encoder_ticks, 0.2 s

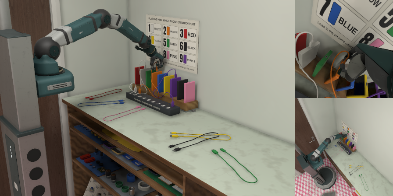R joints -11 65 57 16 13, 815 168 176, 5 15 -99, 100 0 5, 2, tips 19 35 106, 19 58 108, 7 45 63. Torso joints 741. Base. Camera -550 -1573 732, 56 76 -32, 80 -60 -1
1924,2791,2701,2236,2200,2,19,35,106,19,58,108,7,45,63,741,0,0,2048

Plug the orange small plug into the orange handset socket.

1926,2794,2698,2237,2199,0,19,48,100,20,46,101,7,45,63,741,0,0,2048
